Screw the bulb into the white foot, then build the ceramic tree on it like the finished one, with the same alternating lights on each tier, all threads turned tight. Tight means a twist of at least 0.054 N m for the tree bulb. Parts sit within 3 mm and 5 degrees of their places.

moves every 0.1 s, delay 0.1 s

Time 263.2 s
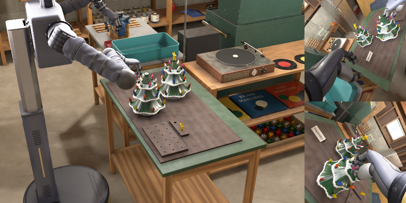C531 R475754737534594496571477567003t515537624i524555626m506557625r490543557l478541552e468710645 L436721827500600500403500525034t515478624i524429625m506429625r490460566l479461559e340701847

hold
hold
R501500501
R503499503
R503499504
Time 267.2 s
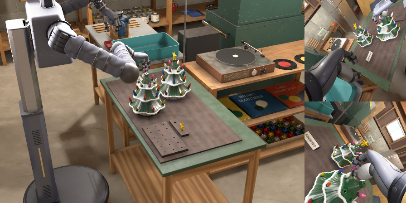C531 R487750751534594498570476567003t515537624i524555626m506557625r490543557l478541552e471708656 L436721827500600500403500525034t515478624i524429625m506429625r490460566l479461559e340701847

R503498503
R503498504
R502499504
R502499503
R503499503t500507498
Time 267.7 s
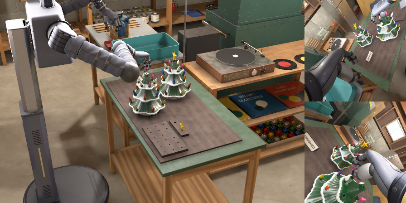C531 R488750753534594498571476567003t515537624i524555626m506557625r490543557l478541552e472707658 L436721827500600500403500525034t515478624i524429625m506429625r490460566l479461559e340701847

R503499503
R503499503
R503499503
R502499504
R502499504
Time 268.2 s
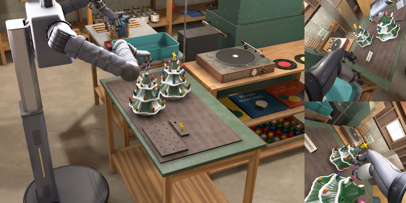C531 R490749755534594498571476567004t514537624i524555626m506557625r490543557l478541552e472707659 L436721827500600500403500525034t515478624i524429625m506429625r490460566l479461559e340701847

R503499503
R503499503
R503499503
R503498503e502497502
R502498503e502497502
